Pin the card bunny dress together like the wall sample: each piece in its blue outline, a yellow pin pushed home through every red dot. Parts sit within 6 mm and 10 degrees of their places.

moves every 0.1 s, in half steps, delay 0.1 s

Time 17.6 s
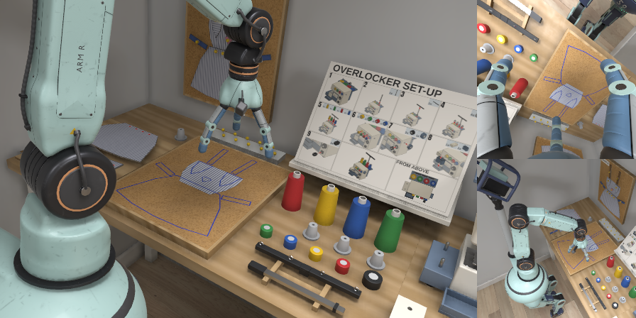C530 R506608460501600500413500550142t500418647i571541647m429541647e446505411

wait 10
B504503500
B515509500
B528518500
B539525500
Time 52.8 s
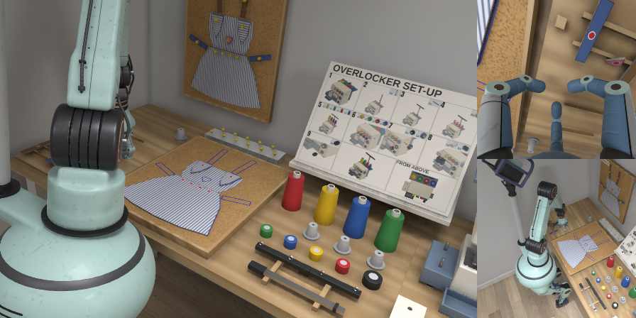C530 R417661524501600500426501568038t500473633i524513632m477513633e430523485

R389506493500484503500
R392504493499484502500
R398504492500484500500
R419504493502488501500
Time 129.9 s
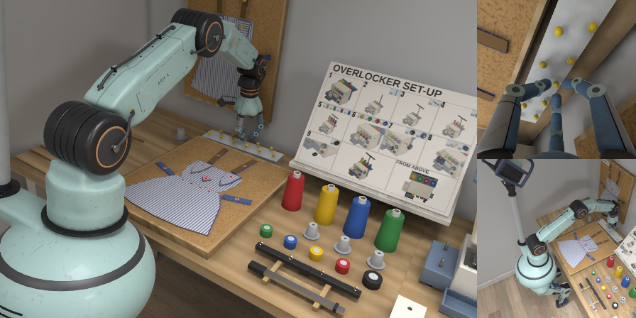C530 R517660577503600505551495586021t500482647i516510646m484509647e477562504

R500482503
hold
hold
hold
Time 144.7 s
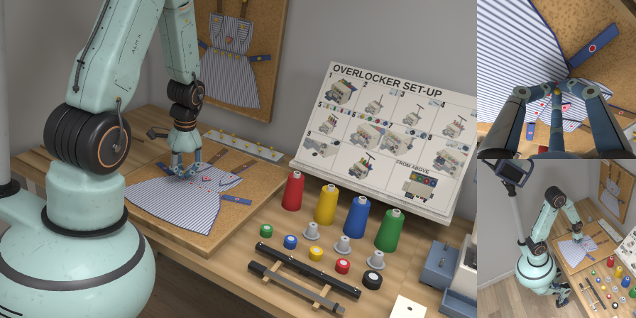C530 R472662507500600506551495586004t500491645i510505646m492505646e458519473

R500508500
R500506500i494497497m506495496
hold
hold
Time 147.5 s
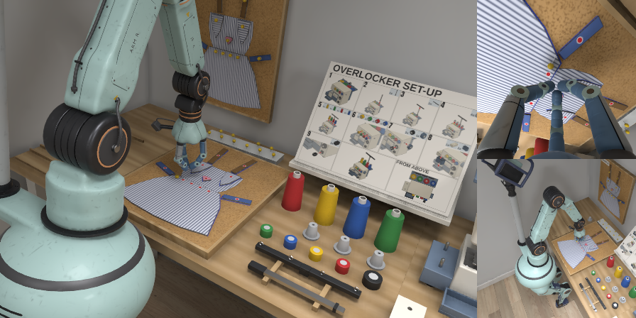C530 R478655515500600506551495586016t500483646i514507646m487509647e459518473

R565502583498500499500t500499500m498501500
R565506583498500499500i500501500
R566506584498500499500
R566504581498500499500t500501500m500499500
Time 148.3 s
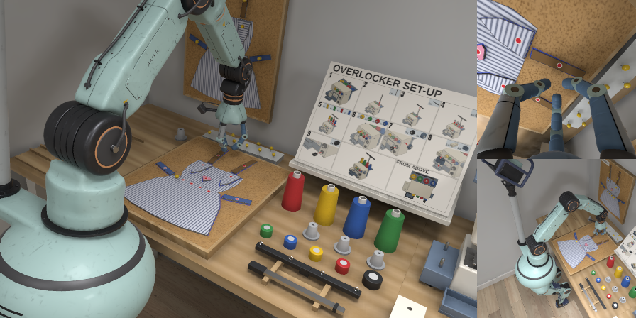C530 R506657550500600501552499586022t500481646i517509647m484510647e473541493

R559504574500500500500
R546504558498500499500
R531502539
R514500518
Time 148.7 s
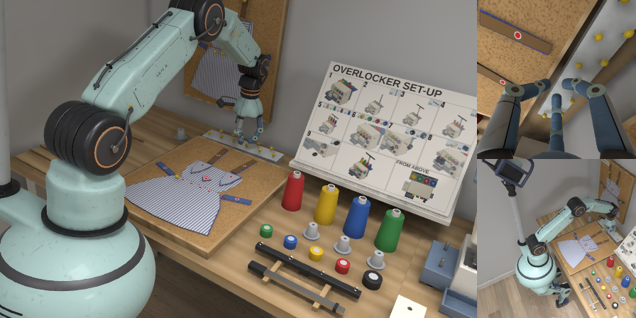C530 R517658565500600499552501586022t500481646i516509647m484510647e478555500

hold
hold
R500510500
R500520503
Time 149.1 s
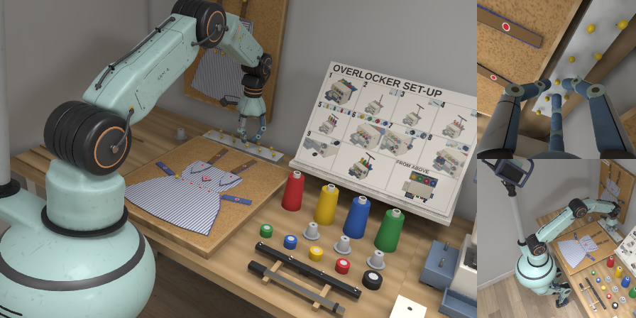C530 R518658566500600500552500586022t500481646i516509647m484510647e478555500

R500526503
R500524500501502498500
R500514500
hold
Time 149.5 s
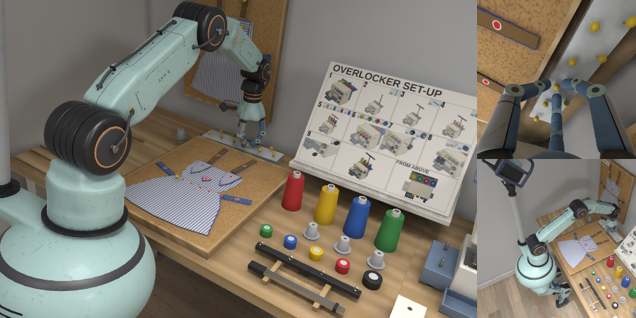C530 R518663566501600500552499585022t500481646i516509647m484510647e479558501

hold
Rt500504500i496498500m505497500
hold
Rt500504500i495497500m505497500
Rt500504500i495497500m505497499
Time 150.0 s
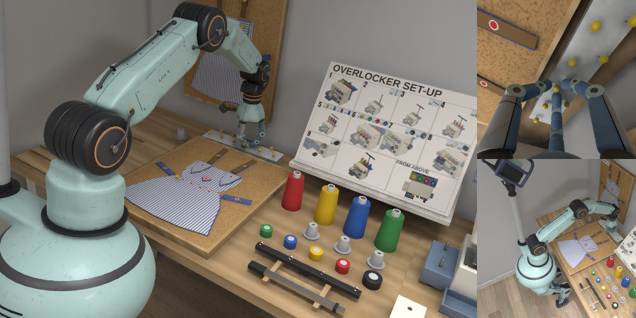C530 R518663566501600500552499585014t500485646i513508647m487508647e479558501

Rt500504501i495497500m505497500
Rt500504501i495497500m505497500
Rt500505500i499500500m500499500
Rt500502499i496498498m503498498
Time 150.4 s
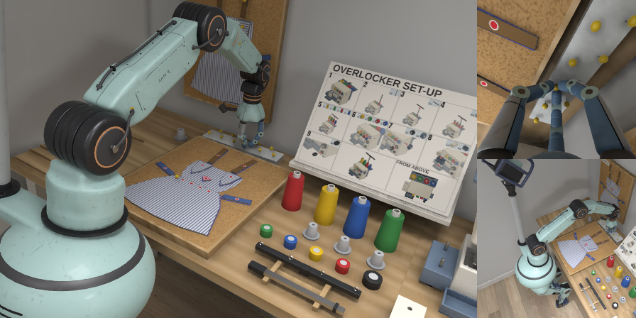C530 R518663566501600500552499585007t500488648i510505648m491505648e479558501

Rt500505497i492496495m508496495
Rt500507495i488493492m513493492
Rt500509495i487493492
hold
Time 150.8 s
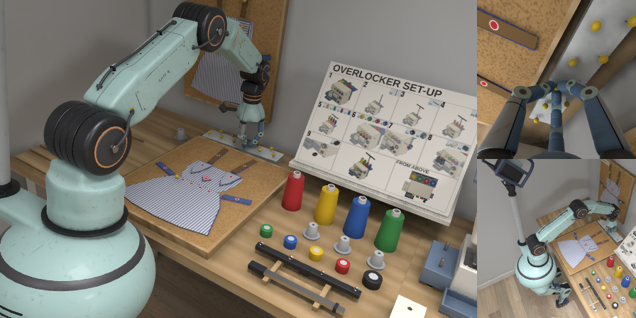C530 R518663566501600500552499585004t500490646i509505646m491505647e479558501

Rt500508496i488494493
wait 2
R500502500
R500504500
hold
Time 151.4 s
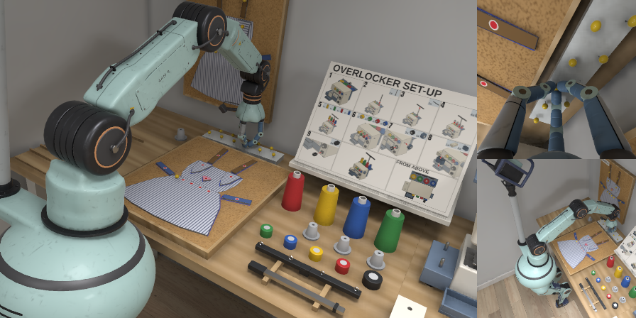C530 R518663566501600500552499585004t500490646i509505646m491505646e479558501

hold
hold
R500506500
R500508500
hold
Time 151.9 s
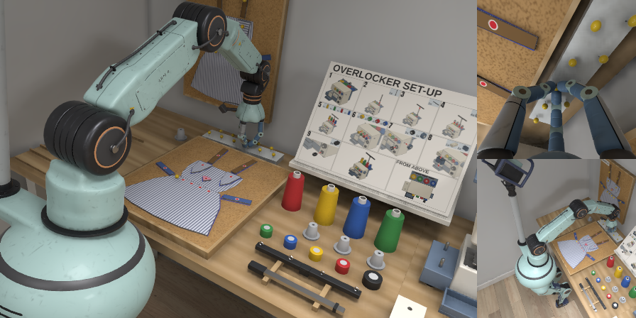C530 R518663566501600501552499585004t500490646i509505646m491505646e479558501

hold
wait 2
R498508499
hold
hold
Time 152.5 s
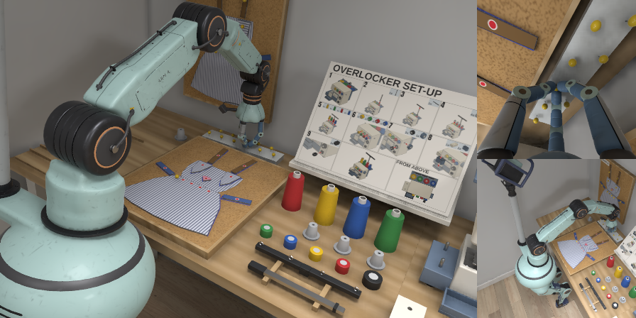C530 R518663566501600501552499585004t500490646i509505646m491505646e479558501

hold
R500510500
hold
hold
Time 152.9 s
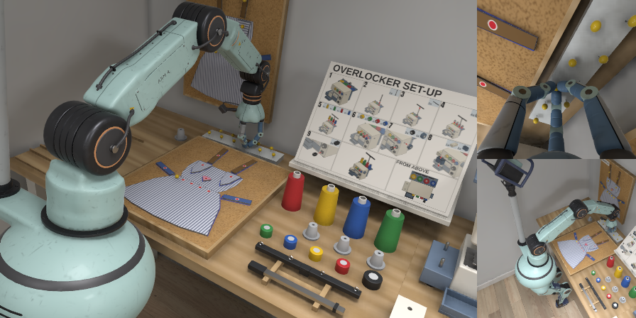C530 R518663566501600501552499585004t500490646i509505646m491505646e479558501

hold
hold
R500512497
R500514497
hold
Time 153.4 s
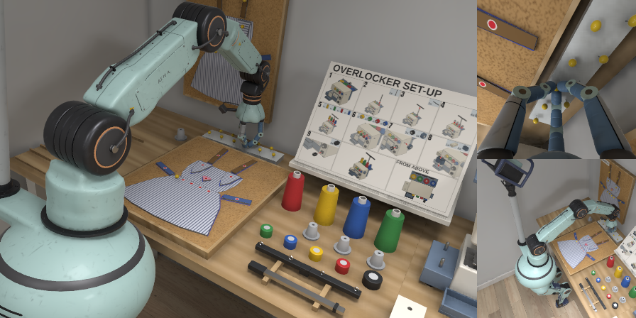C530 R518663566501600501552499585004t500490646i509505646m491505646e479558501

R500512500499500502500i488494494m512495494
hold
hold
hold
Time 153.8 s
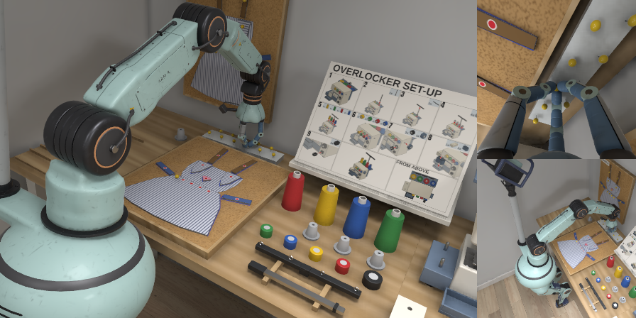C530 R518663566501600501552499585004t500490646i509505647m492505646e479558501

R498506499
R498500499
R500496500
R501492498
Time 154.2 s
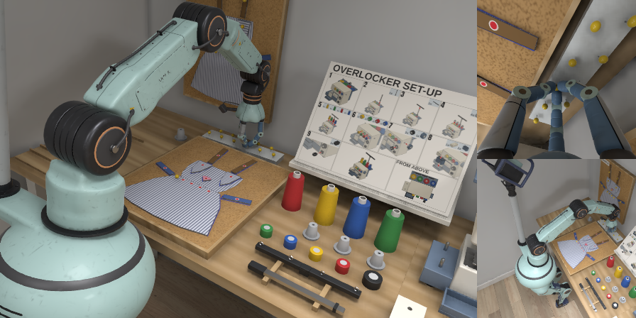C530 R518663566500600500552500585004t500490646i509505647m492505647e479558501

R500484500
R500482500t500501499i495498497m504497497
R500476500t500501499i495498497m505497497
R500476500t500500502i498499501m501499501
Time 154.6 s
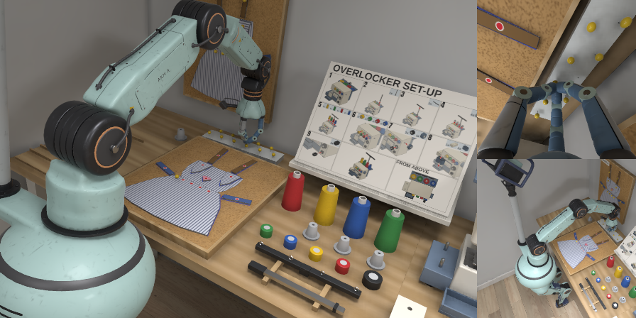C530 R518659566500600500552499585000t500492645i507503645m494504645e478555500

R500486500i497499501m502499501
Rm503498501
R500500500i497499499m501499499
Rt500502499i496499498m503498498
R500502500t500498499i500501498m499500498
R500504500t500493499i506504498m494503499
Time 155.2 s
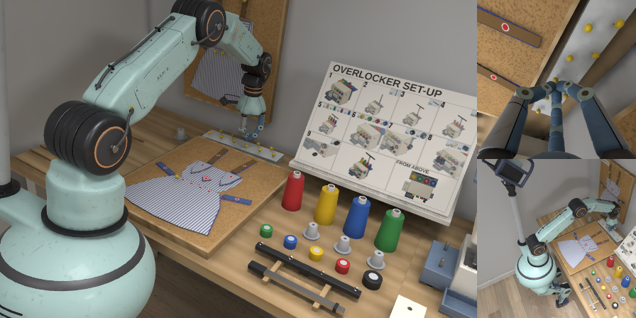C530 R518657566500600500552500585000t500492647i507504648m493504647e478555500

Rt500490500i509506499m491505500
Ri508505500
hold
hold
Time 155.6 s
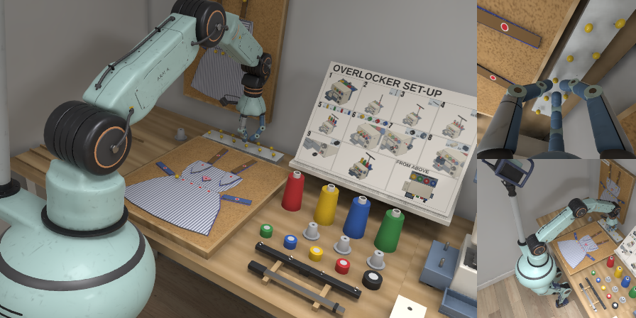C530 R518657566500600500552500585018t500482647i515508646m486508647e478555500

hold
R500512500
R498526499
R498530499
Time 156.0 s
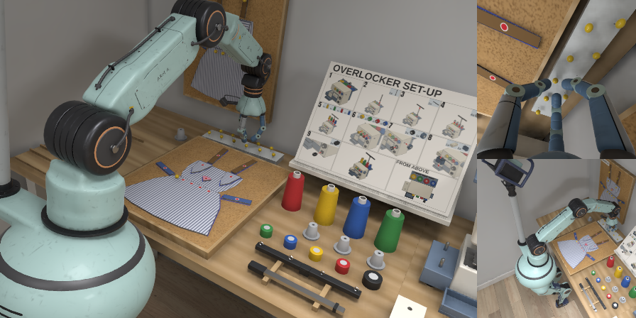C530 R518659566500600500552499585020t500482647i516509647m484509647e478556500

R500526497
R501516498
hold
hold
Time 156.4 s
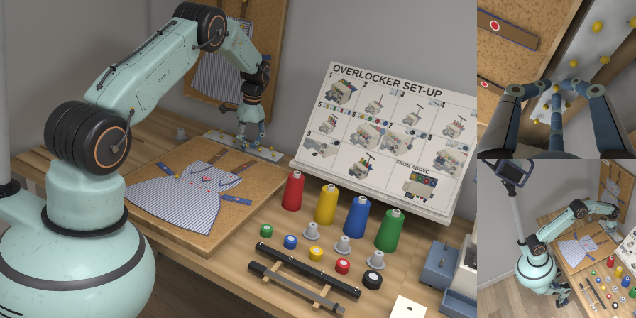C530 R518664566500600500552500585021t500482647i516509647m484509647e479558501

Rt500506500i496498500m505497500
hold
Rt500506500i496498500m505497500
Rt500506500i496497500m506497499
Rt500506500i496497500m506497499
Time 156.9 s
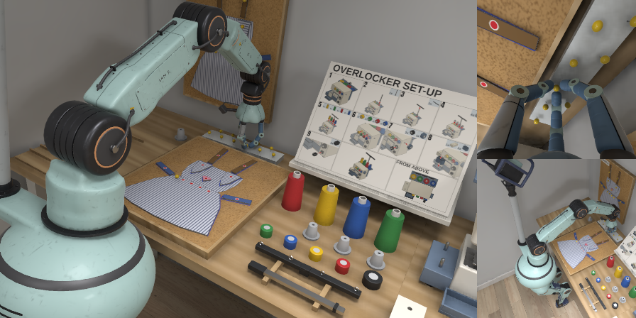C530 R518664566500600500552499585010t500488647i512507647m489506647e479558501

Rt500502500i499500500m503498500
Rt500503498i495497497m505497497
Rt500506495i491495494m509494494
Rt500508495i490494494m510494493
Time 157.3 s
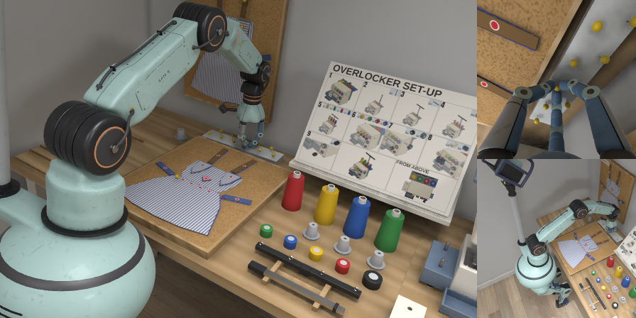C530 R518663566500600500552499585007t500489647i511507647m491505647e479558501

Rt500506496i492496495m507496495
Rt500506497i493496496
hold
hold
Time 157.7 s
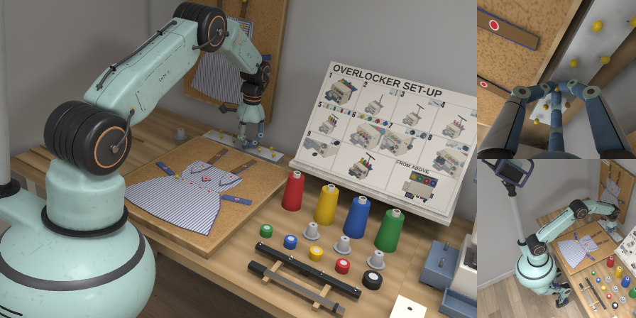C530 R518664566500600500552500585006t500490646i510506646m491505646e479558501

hold
R500498500
R500494500t500507497i492495496m508496496
R500490500
R500484500
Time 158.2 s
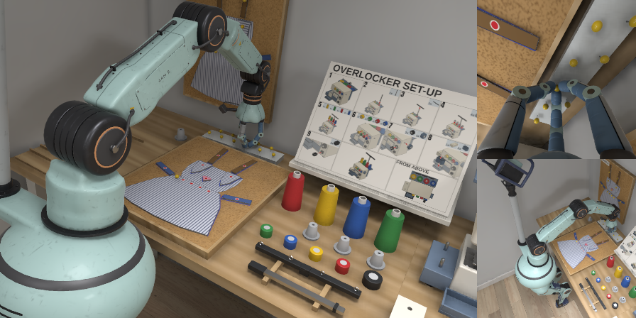C530 R518663566500600500552500585006t500490646i510506646m491505646e479557501

R500480500i492494495m509495495
R500476500i491494495
R498478499499498502500
R500484500t500507496
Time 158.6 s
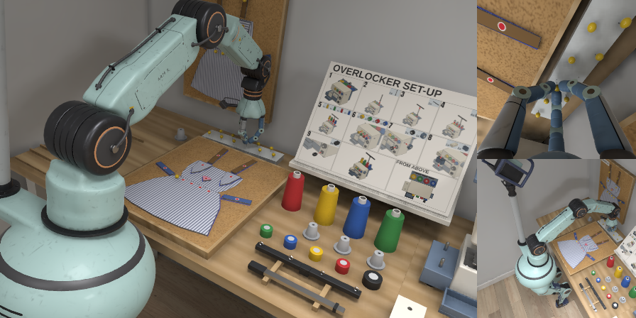C530 R518658566500600500552500585006t500490646i511506646m491505646e478555500

R502492501500500500500
hold
Rt500508496i490493494m510494494
hold
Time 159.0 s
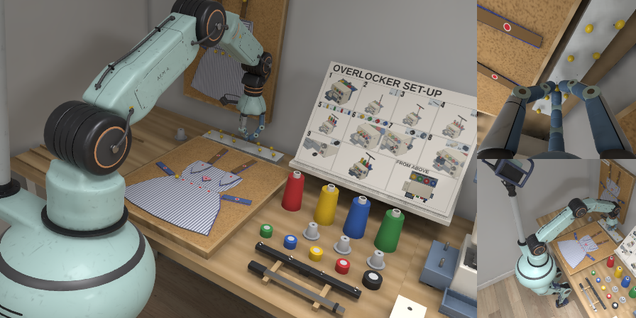C530 R518657566500600500552500586006t500490646i511506646m491505646e478554500

hold
R491490483
R479482461
R469486438
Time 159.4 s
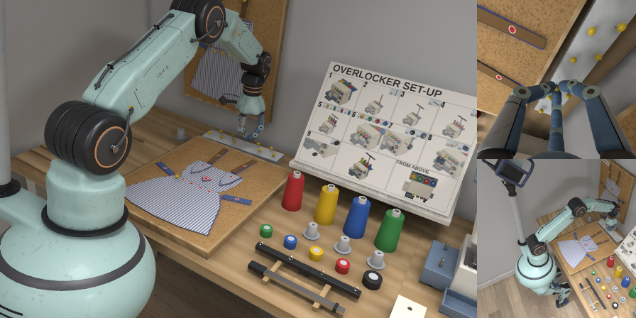C530 R516655562500600500552500586005t500490646i511506646m491505646e477549497

R460496421502500501500
R456500413
R456500410
R456500410500500503500
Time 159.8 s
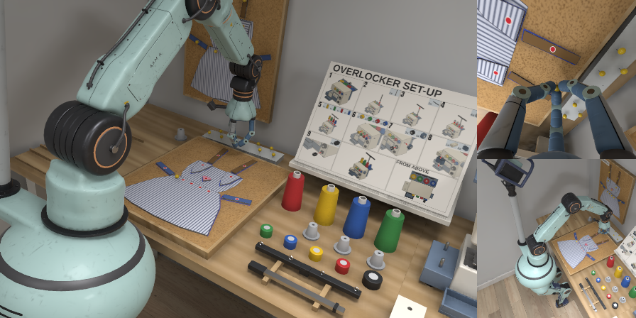C530 R507654544500600502552499586005t500490646i511506646m491505646e472535487

R454500412
R454502412
R454502412
R456500413502500501500
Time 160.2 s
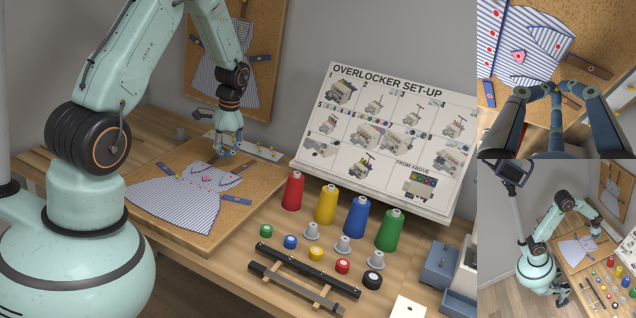C530 R497655524499600502552499586005t500490646i511506646m491505646e467524478

R456500413
R457502411
R459502418500500503500
R467500434
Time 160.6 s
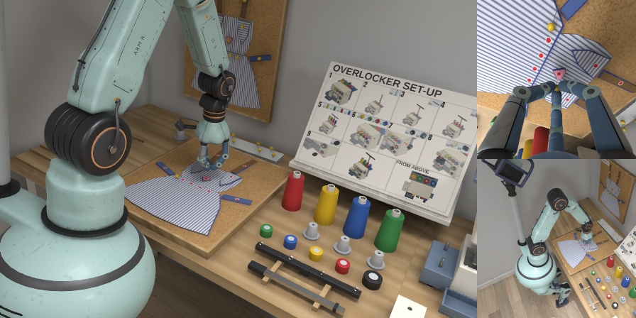C530 R488655506498600504552497586005t500490646i511506646m491505646e462517468

R477500454
R489500479
hold
R500500500
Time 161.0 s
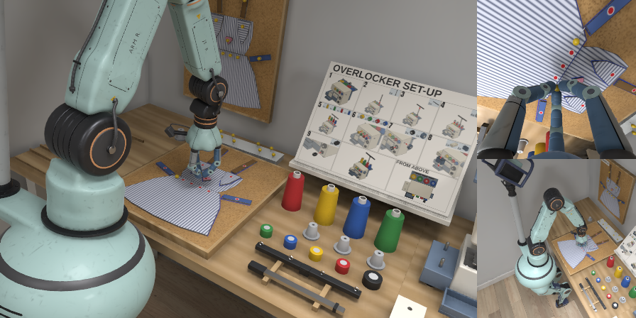C530 R485655500498600504552498586005t500490646i511506646m491505646e461515465

hold
hold
R501508498
R501514496
R500516497
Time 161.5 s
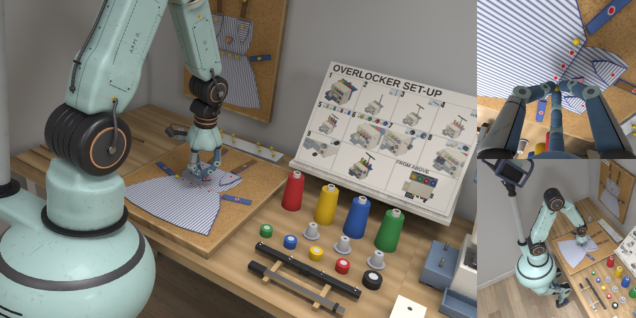C530 R485656499498600504552498586005t500490646i511506646m491505646e462516466

R500512500
R500508500
R500506500500502500500
hold
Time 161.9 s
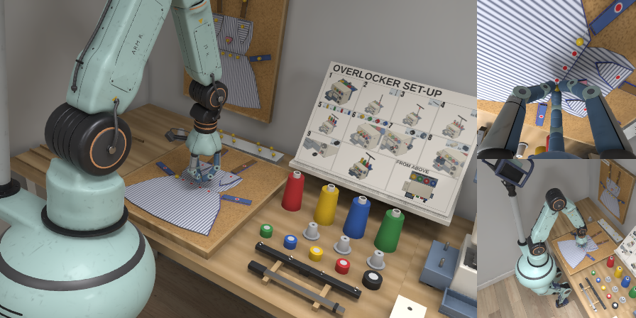C530 R485658499498600504552498585005t500490646i511506646m491505646e463517468

hold
hold
R500502500
R500504500
hold
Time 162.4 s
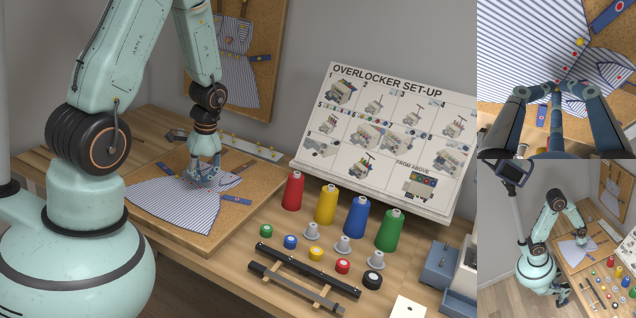C530 R485659499498600504552498585005t500490646i511506646m491505646e463517468

hold
hold
R500502500
R502504501i489492493
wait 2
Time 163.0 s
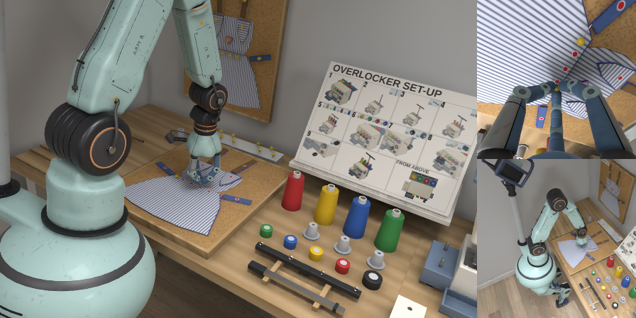C530 R485660499498600504552498585005t500490646i510506646m491505646e464518469

hold
R498502499
R500504500
hold
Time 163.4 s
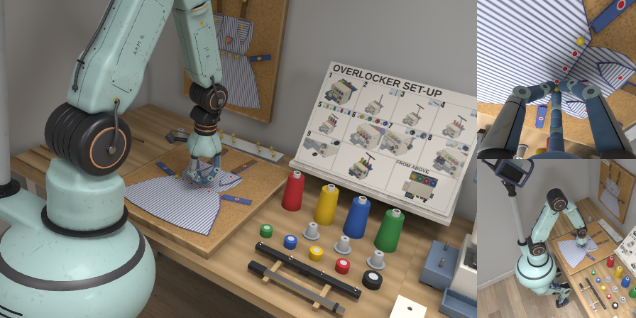C530 R485660499498600504552498585005t500490646i510506646m491505646e464518469

R500502500
Ri489493494m509495495
hold
hold
